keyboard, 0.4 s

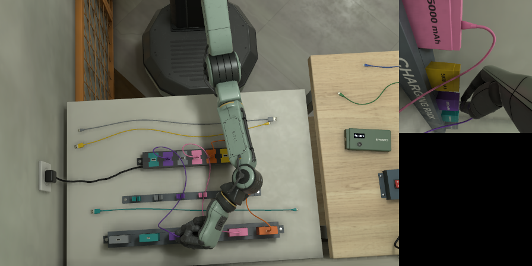R -50 1307 -41, -86 49 -14, 1 -25 -97, 0, tips 17 47 148, 22 65 149, 8 54 76, -14 52 68. Base. Camera 2269, 0 98 20, 100 0 0

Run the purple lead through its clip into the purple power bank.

-
